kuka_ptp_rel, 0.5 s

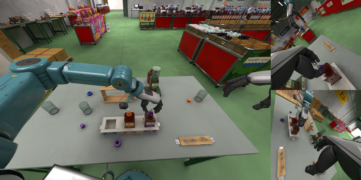R joints 72 74 -38 112 105 -82 -17, 438 -310 1093, 1 0 -100, 58 82 0, 68, tips 15 5 124, 23 88 126, 6 88 125. L joints 95 35 -93 118 79 -45 12, 410 -6 966, 0 -9 -100, -26 96 -9, 26, tips 15 -26 125, 24 -68 125, 6 -67 125. Torso joints 284. Base. Head 12 45. Camera 157 17 1342, 70 15 -70, 21 -98 0

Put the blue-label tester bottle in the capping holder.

R: GRIP(67.7)
L: PTP_REL {A1 7.06, A2 6.27, A3 3.98, A4 2.75, A5 10.23, A6 -5.37, A7 -2.02}
L: GRIP(25.6)
L: SET_index({index_x -1.0, index_y 1.1, index_z 0.0})
